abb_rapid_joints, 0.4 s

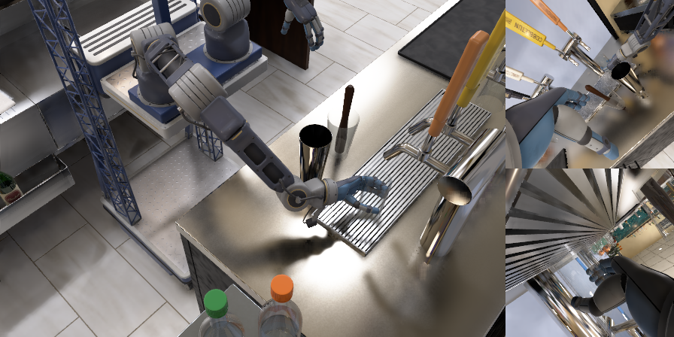R joints 23 68 29 80 -87 -46 -62, 909 -48 88, 96 25 -12, -27 96 -13, 44, tips 13 14 104, 18 73 105, 3 68 105, -11 69 102. L joints 2 -19 9 132 -3 30 10, 532 82 316, 0 0 -100, -100 0 0, 81, tips 13 10 103, 18 -89 104, 3 -89 105, -11 -90 102. Torso joints 655. Camera 1178 -746 1059, -45 45 -77, 72 69 -2
T_ROB_R: MoveAbsJ [23.3,67.8,28.7,79.6,-86.8,-45.6,-61.5], vmax, fine, tool0;
T_ROB_R: g_MoveTo 44.1;
T_ROB_R: Set_thumb [12.5,13.7,103.6];
T_ROB_R: Set_index [17.6,72.6,104.7];
T_ROB_R: Set_middle [3.1,68.2,105.4];
T_ROB_R: Set_ring [-10.6,68.6,102.0];
T_ROB_L: MoveAbsJ [2.2,-18.8,9.3,132.1,-3.2,29.8,9.9], vmax, fine, tool0;
T_ROB_L: g_MoveTo 80.6;
T_ROB_L: Set_thumb [12.6,10.3,103.3];
T_ROB_L: Set_index [17.8,-89.0,104.3];
T_ROB_L: Set_middle [3.4,-89.5,105.3];
T_ROB_L: Set_ring [-10.6,-90.1,102.1];
Set_torso [655.4];

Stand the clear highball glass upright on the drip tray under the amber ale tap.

T_ROB_R: MoveAbsJ [23.3,67.8,28.7,79.6,-86.8,-45.6,-61.8], vmax, fine, tool0;
T_ROB_R: g_MoveTo 62.2;
T_ROB_R: Set_thumb [12.9,0.5,103.6];
T_ROB_R: Set_index [17.5,83.9,104.1];
T_ROB_R: Set_middle [3.6,80.2,105.0];
T_ROB_R: Set_ring [-10.8,79.1,102.0];
